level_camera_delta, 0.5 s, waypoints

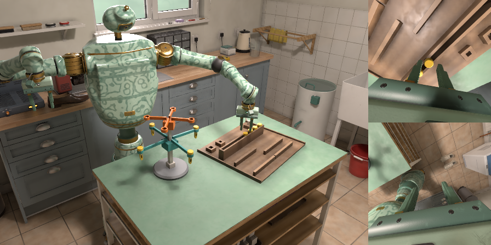R -600 535 1174, -1 100 1, -93 0 -38, 60. L 324 795 1438, 0 100 0, -97 0 24, 37. Base. Camera 904, 0 47 88, 100 1 0

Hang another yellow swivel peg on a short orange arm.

R500500500 L503530506 B500500500
